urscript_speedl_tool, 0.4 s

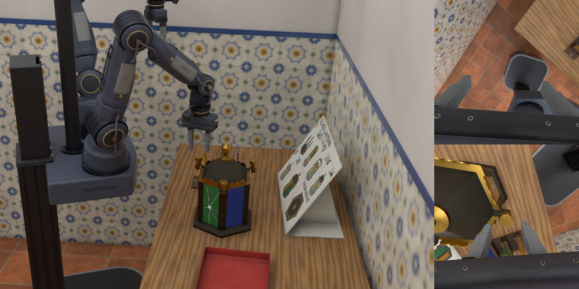R -32 797 1668, 0 100 0, -94 0 34, 45. L -223 569 2192, 0 100 0, 51 0 -86, 110. Camera 1040, 2 43 90, 100 -4 0

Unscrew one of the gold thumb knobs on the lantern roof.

speedl(in_tool([0.006, -0.002, 0.053, 0.00, 0.00, 0.02]), a=5) # right
rq_move(162) # right
speedl(in_tool([-0.001, 0.000, 0.000, 0.00, 0.00, 0.00]), a=5) # left
rq_move(0) # left
